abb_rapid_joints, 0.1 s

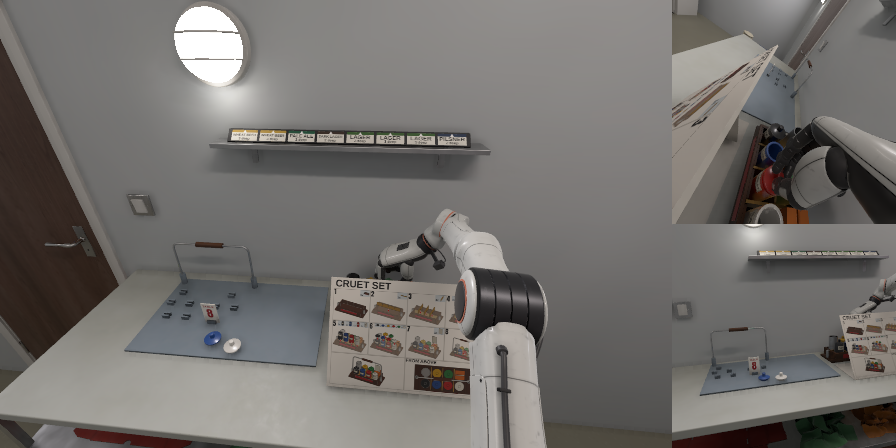R joints 8 49 60 16 82 -120, 770 38 129, 2 0 -100, 27 96 1, 3, tips 22 53 176, 34 78 178, 9 79 178, -15 61 79, -31 59 72. Torso joints 572. Base. Camera 33 164 785, 87 7 -49, 8 -100 0
MoveAbsJ [8.0,48.8,59.9,16.2,82.5,-120.4], vmax, fine, tool0;
g_MoveTo 3.3;
Set_thumb [21.6,53.5,176.4];
Set_index [33.5,77.5,177.7];
Set_middle [8.9,78.5,178.1];
Set_ring [-14.7,61.3,79.4];
Set_little [-31.3,59.4,72.4];
Set_torso [571.9];
Set_base [0.0,0.0,0.0];

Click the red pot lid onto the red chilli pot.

MoveAbsJ [8.0,49.0,60.6,16.7,81.7,-120.7], vmax, fine, tool0;
g_MoveTo 0.0;
Set_thumb [21.0,66.7,172.3];
Set_index [32.8,72.2,175.7];
Set_middle [8.9,71.6,175.3];
Set_ring [-14.7,61.1,79.4];
Set_little [-30.6,59.3,72.5];
Set_base [0.0,0.1,0.0];
